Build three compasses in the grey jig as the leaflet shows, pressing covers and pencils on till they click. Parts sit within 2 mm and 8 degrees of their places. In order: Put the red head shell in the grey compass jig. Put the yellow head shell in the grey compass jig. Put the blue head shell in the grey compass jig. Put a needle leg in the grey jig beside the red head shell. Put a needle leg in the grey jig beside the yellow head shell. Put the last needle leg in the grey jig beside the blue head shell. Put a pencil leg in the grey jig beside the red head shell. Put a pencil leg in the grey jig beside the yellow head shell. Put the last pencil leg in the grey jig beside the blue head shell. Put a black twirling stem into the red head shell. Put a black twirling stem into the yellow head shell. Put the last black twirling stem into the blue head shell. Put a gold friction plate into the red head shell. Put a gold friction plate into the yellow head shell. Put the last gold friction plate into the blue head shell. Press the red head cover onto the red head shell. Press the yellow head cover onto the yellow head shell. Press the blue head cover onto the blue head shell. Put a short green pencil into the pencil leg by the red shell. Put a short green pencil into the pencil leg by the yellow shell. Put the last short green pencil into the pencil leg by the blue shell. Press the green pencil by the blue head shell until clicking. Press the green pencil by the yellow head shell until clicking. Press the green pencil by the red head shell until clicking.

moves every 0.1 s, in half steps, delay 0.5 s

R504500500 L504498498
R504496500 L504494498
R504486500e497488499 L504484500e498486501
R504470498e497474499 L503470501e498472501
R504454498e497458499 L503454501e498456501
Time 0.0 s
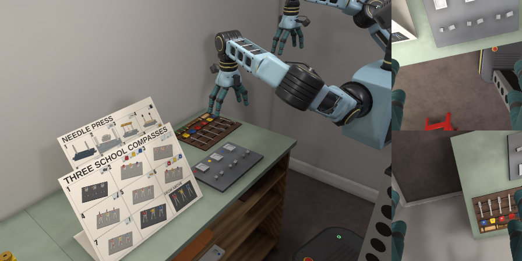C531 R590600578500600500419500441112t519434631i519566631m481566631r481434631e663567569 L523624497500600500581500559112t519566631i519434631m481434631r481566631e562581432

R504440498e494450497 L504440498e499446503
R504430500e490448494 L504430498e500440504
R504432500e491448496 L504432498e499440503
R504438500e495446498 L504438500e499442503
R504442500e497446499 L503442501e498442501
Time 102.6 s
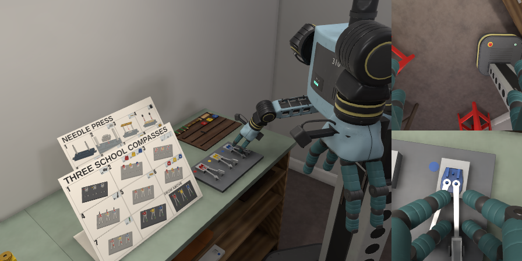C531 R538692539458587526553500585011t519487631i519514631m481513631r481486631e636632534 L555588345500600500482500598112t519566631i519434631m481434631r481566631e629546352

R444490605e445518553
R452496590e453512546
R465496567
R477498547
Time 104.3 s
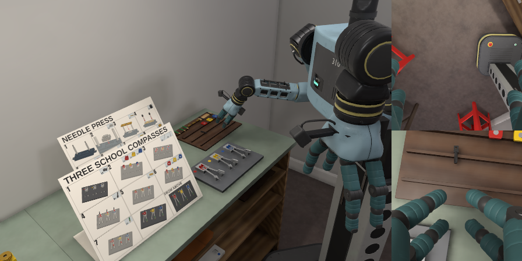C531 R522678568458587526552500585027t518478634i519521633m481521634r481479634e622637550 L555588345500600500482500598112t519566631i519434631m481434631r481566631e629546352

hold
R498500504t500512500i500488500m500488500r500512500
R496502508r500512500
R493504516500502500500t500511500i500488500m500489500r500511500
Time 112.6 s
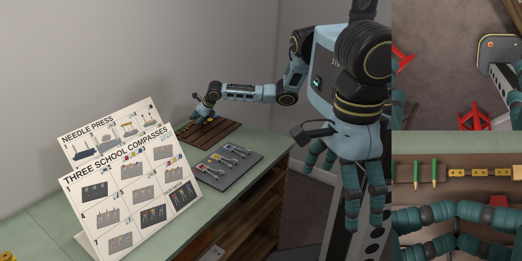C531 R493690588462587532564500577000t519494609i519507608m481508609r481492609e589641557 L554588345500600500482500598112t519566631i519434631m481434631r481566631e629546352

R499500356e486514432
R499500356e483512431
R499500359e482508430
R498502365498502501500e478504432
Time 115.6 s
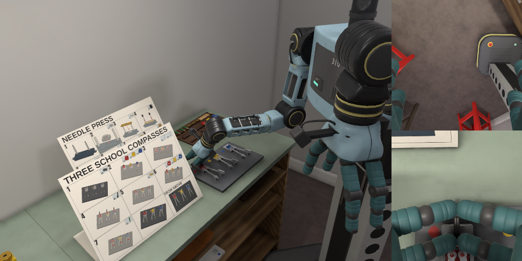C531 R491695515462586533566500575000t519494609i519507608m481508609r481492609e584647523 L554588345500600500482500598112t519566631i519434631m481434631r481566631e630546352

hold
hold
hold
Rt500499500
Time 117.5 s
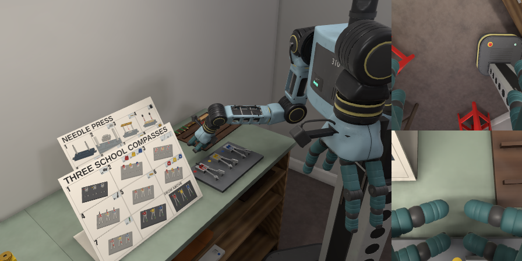C531 R493690537462587533566500575012t519486609i519514609m481514609r481486609e588648533 L554588345500600500482500598112t519566631i519434631m481434631r481566631e630546352

R515498642
R515498642502498499500
R515498642
R517498641e500472557
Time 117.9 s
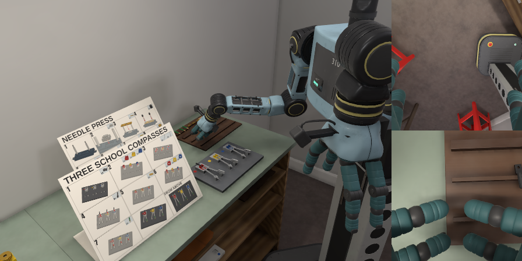C531 R495690560462587532565500576012t519486609i519514609m481514609r481486609e592646544 L554588345500600500482500598112t519566631i519434631m481434631r481566631e629546352

R517498641e497470557
R517496641501500502500e491468556
R517496641e485466551
R516498639e478466549
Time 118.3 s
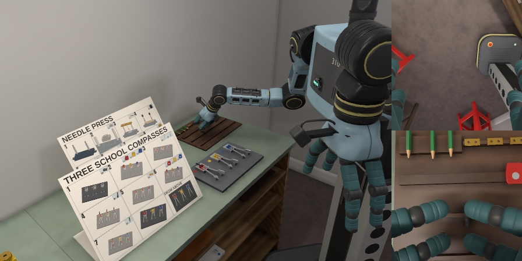C531 R498691582462587532565500576012t519486609i519514609m481514609r481486609e594642553 L554588345500600500482500598112t519566631i519434631m481434631r481566631e629546352

R515502632
R514508618
R513514598500498500500
R510518572
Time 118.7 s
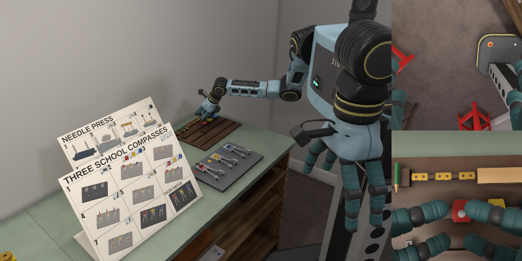C531 R500691605462587532564500577012t519486609i519514609m481514609r481486609e593638562 L554588345500600500482500598112t519566631i519434631m481434631r481566631e629546352

R508518548
R506512526
hold
hold
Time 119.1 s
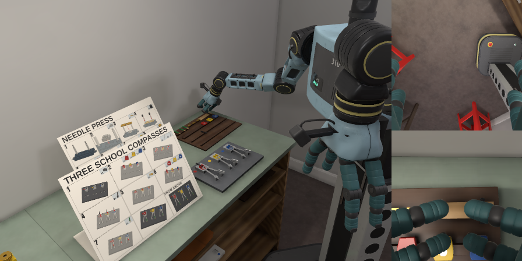C531 R502692626462587532564500577012t519486609i519514609m481514609r481486609e589632570 L554588345500600500482500598112t519566631i519434631m481434631r481566631e629546352

hold
hold
hold
hold
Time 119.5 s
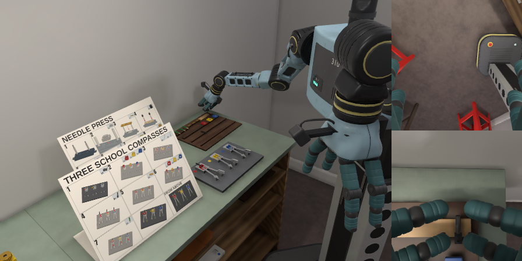C531 R503694634462587531563500577012t519486609i519514609m481514609r481486609e585630572 L554588345500600500482500598112t519566631i519434631m481434631r481566631e629546352

hold
R500498497
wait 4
R504510499
R506520501
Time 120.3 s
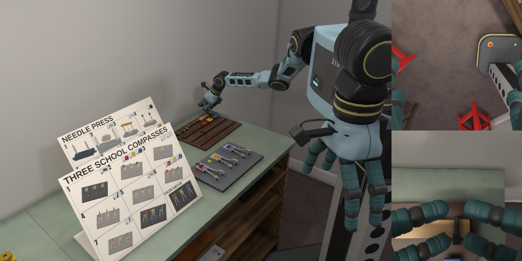C531 R503694634462587532563500577012t519486609i519514609m481514609r481486609e584630572 L554588345500600500482500598112t519566631i519434631m481434631r481566631e629546352

R506526501
R503524500
R502518499
R502512499
R503508500
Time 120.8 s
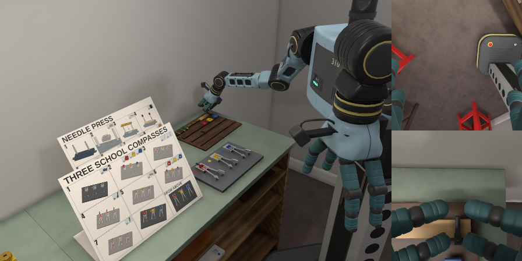C531 R503695633462587532563500577012t519486609i519514609m481514609r481486609e584630572 L554588345500600500482500598112t519566631i519434631m481434631r481566631e629546352

hold
hold
Rt500505500i500495500m500495500r500505500
hold
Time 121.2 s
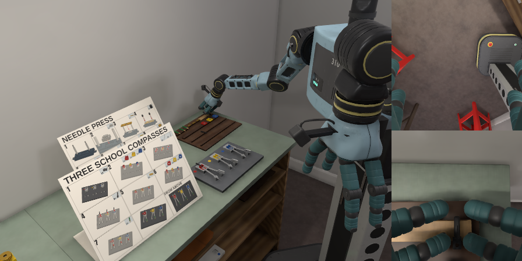C531 R503699633462587531563500577012t519486609i519514609m481514609r481486609e583630571 L554588345500600500482500598112t519566631i519434631m481434631r481566631e629546352

Rt500505500m500495500r500505500
Rt500505500i500495500m500495500r500505500
Rt500505500i500495500m500495500r500505500
Rt500504500
R502498499t500500499i500500499m500498499r500501499
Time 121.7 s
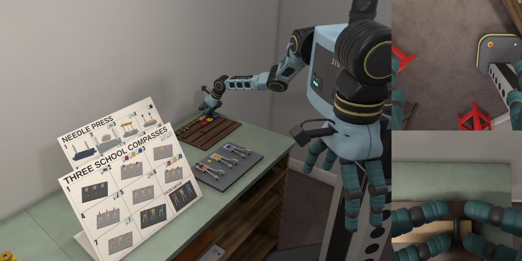C531 R503700634462587532563500577011t519487609i519513609m481513609r481487609e582630571 L554588345500600500482500598112t519566631i519434631m481434631r481566631e629546352

R502496499t500500498i500499498m500498497r500502497
R500488500m500498497r500502497
R502478499
R503470495
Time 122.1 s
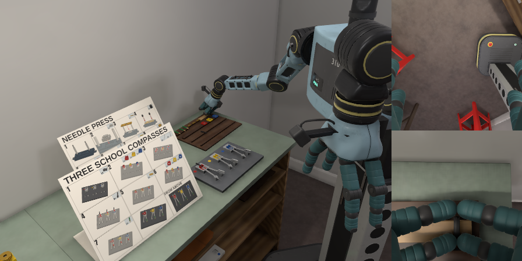C531 R503700634462587531563500577000t519493609i519508609m481508609r481492609e582630571 L554588345500600500482500598112t519566631i519434631m481434631r481566631e629546352

R504470486
R502474480
R502482483
hold
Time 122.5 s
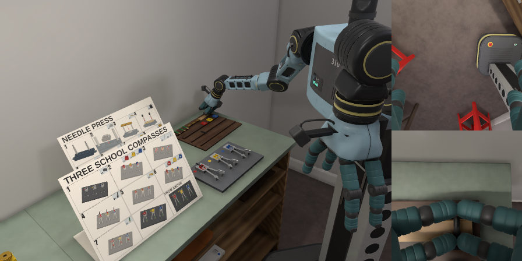C531 R503699633462587531563500577000t519493608i519507608m481508609r481492609e583630571 L554588345500600500482500598112t519566631i519434631m481434631r481566631e629546352

hold
hold
hold
R504490489
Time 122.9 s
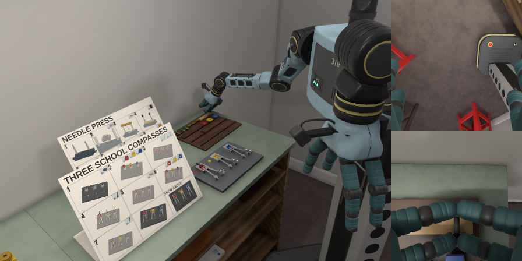C531 R503695632462587532563500577000t519493608i519507608m481508609r481492609e586631571 L554588345500600500482500598112t519566631i519434631m481434631r481566631e629546352

R504482473
R504480445501502502500e534512488
R504482417
R506488390
R504494373
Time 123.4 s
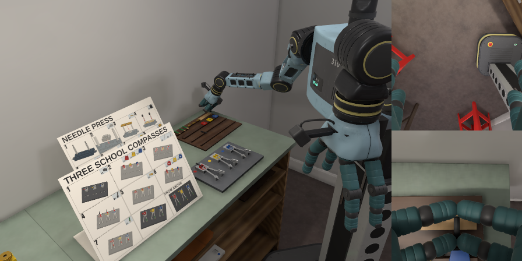C531 R503694631462587532563500577000t519493608i519507608m481508609r481492609e587631571 L554588345500600500482500598112t519566631i519434631m481434631r481566631e629546352

R505498364e539530453
R506498361497502500500e533528452
R506500361e529528450
R504500360e524528447
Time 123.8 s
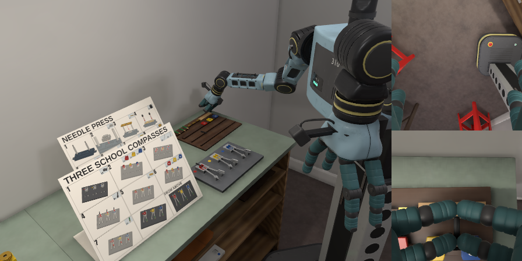C531 R504691624462586532564500577000t519493608i519507608m481508609r481492609e591633569 L554588345500600500482500598112t519566631i519434631m481434631r481566631e629546352

R504500360e520526445
R504498360e514524445
R506498361500502500500e510522443
R506500361e506520441
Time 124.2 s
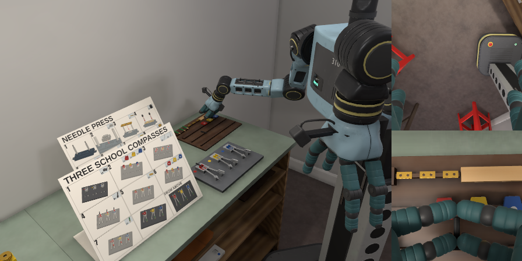C531 R504690603462586533564499577000t519493608i519507608m481508609r481492609e598638562 L554588345500600500482500598112t519566631i519434631m481434631r481566631e629545352

R506500361e502520439
R506500361e499518439
R505502364e496516438
R505504370e495514440
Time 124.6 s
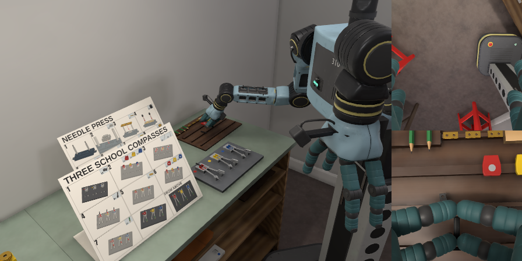C531 R505690581462587533565500576000t519493608i519507608m481508609r481492609e602642553 L554588345500600500482500598112t519566631i519434631m481434631r481566631e629546352

R505508385498502501500e491510445
R504512404
R503514431
R503516453
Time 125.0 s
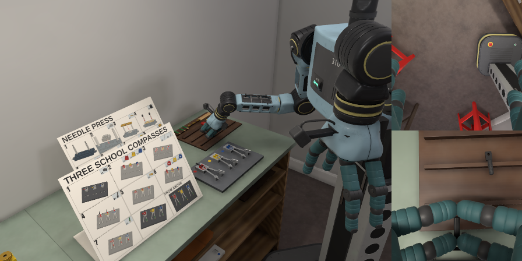C531 R505690558462586533566499575000t519493608i519507608m481508609r481492609e603645544 L554588345500600500482500598112t519566631i519434631m481434631r481566631e629546352

R503512475
hold
hold
hold
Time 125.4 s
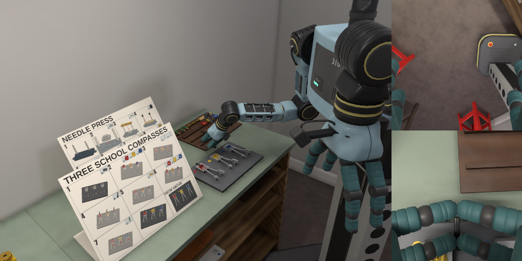C531 R506691539462586534566500575000t519493608i519507608m481508609r481492609e602647535 L554588345500600500482500598112t519566631i519434631m481434631r481566631e629546352

R501500502
hold
hold
hold
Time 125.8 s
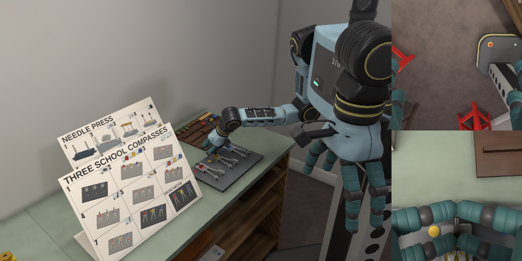C531 R506693533462586533566500575000t519493608i519507608m481508609r481492609e601647531 L554588345500600500482500598112t519566631i519434631m481434631r481566631e629546352

R501500504
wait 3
R503504503
R503506503
R503510503
R501510502500498500500
R501510502
R501508502
Rt500499500i500501500m500499499r500500499
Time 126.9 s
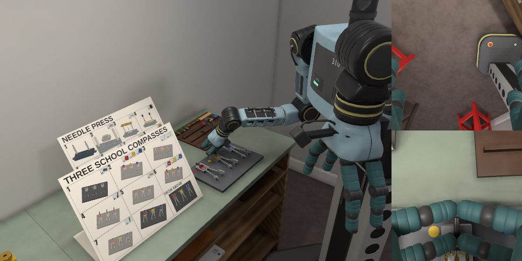C531 R506694533462586533566500575000t519493608i519507608m481508609r481492609e601647532 L554588345500600500482500598112t519566631i519434631m481434631r481566631e629546352

Rt500496501i500504501m500503500r500497500
Rt500494501i500506501m500505501r500495500
Rm500506501
hold
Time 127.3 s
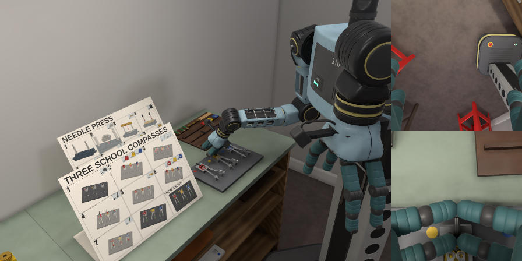C531 R506695533462586533566500575000t519493608i519507608m481508609r481492609e602647532 L554588345500600500482500598112t519566631i519434631m481434631r481566631e629546352

Rm500502500
hold
hold
R498498504502502496500t500498500i500501500m500501500r500498500
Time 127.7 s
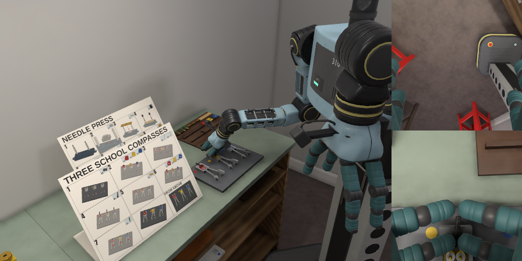C531 R506696533462586533566500576004t519490609i519510609m481510609r481490609e602647532 L554588345500600500482500598112t519566631i519434631m481434631r481566631e629546352

R494496508506506492500
R489494514513510487500i500501500r500499500
R484494518516512485500
R484498521519512482500
R485500520517512483500
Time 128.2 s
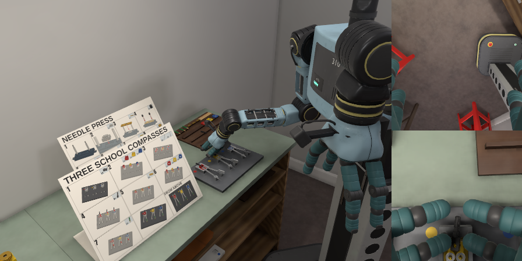C531 R506696533462586533566500576010t519487609i519513609m481513609r481487609e602647532 L555588345500600500482500598112t519566631i519434631m481434631r481566631e629546352

R490500513514508489500
hold
R500498503503502497500
hold
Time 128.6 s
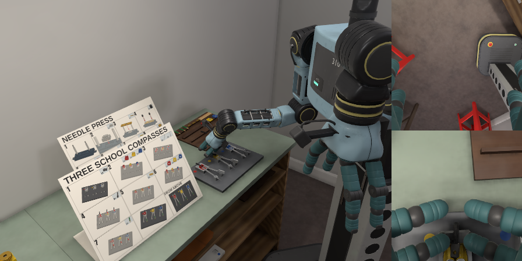C531 R505695535468587539568492573012t519485609i519514609m481514609r481485609e597648530 L554588345500600500482500598112t519566631i519434631m481434631r481566631e629546352

hold
hold
R500508503493498495500
R500514503488498489500
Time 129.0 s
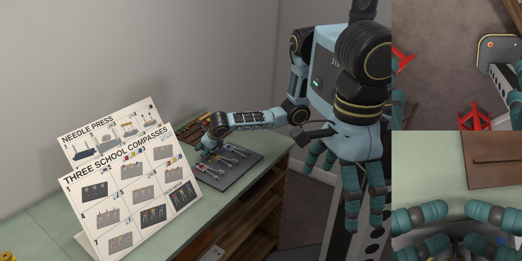C531 R503695537477585547571481568013t519485609i519514609m481514609r481485609e590648528 L554588345500600500482500598112t519566631i519434631m481434631r481566631e630546352

R500518503483498485500
R500518503483498485500
R500514503488498489500
hold
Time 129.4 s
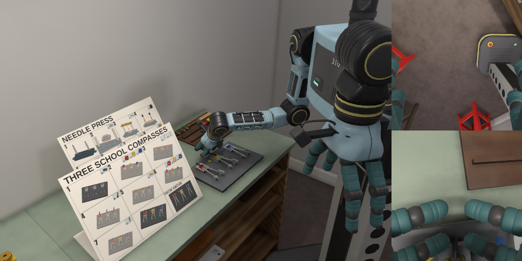C531 R503695537478585548571481568013t519485609i519514609m481514609r481485609e590648528 L554588345500600500482500598112t519566631i519434631m481434631r481566631e630546352

R503504503497500497500
hold
hold
Rt500505500i500495500m500495500r500505500
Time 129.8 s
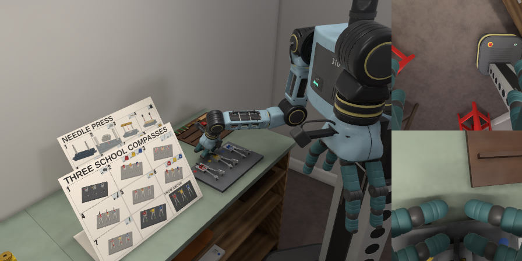C531 R502698537484590540569481570013t519485609i519514609m481514609r481485609e587648528 L554588345500600500482500598112t519566631i519434631m481434631r481566631e630546352

hold
Rt500505500i500495500m500495500r500505500
R501500502t500505500i500495500m500495500r500505500
Rt500505500i500495500m500495500r500505500
Rt500501500i500499500m500499500r500501500
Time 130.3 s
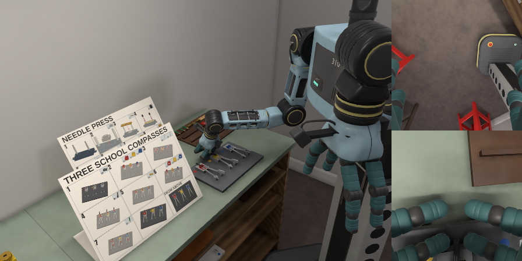C531 R503699537486591539568481570013t519485609i519514609m481514609r481485609e586648528 L554588345500600500482500598112t519566631i519434631m481434631r481566631e630546352

R501500502498500501500t500500499i500499498m500498498r500502498e501500507
R501500502492498509500m500498497e514502511
R500500500485496517500
R500498500482494525500t500500499
